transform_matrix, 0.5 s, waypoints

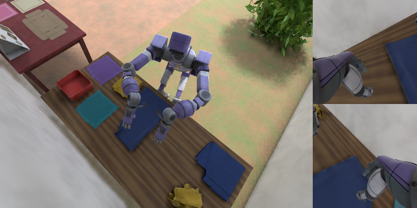R 724 -115 100, 0 1 -100, 100 0 0, 47, tips 15 16 124, 21 78 126, 4 78 126, -12 78 122. L 732 105 100, -1 0 -100, -100 1 1, 47, tips 15 -16 124, 21 -78 125, 4 -78 125, -13 -78 122. Base. Camera 1029 148 1196, -43 -13 -89, -40 91 6
right matrix: 0.000 1.000 0.001 0.724 1.000 0.000 0.005 -0.115 0.005 0.001 -1.000 0.100; gripper: 0.047; thumb: 0.015 0.016 0.124; index: 0.021 0.078 0.126; middle: 0.004 0.078 0.126; ring: -0.012 0.078 0.122
left matrix: -0.007 -1.000 -0.010 0.732 -1.000 0.007 0.003 0.105 -0.003 0.010 -1.000 0.100; gripper: 0.047; thumb: 0.015 -0.016 0.124; index: 0.021 -0.078 0.125; middle: 0.004 -0.078 0.125; ring: -0.013 -0.078 0.122
base: 0.000 0.000 0.000

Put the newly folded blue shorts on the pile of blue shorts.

right matrix: 0.001 1.000 0.001 0.724 1.000 -0.001 0.004 -0.114 0.004 0.001 -1.000 0.101; thumb: 0.015 0.015 0.124
left matrix: -0.007 -1.000 -0.009 0.732 -1.000 0.007 0.002 0.105 -0.002 0.009 -1.000 0.100
base: -0.064 0.085 -0.183
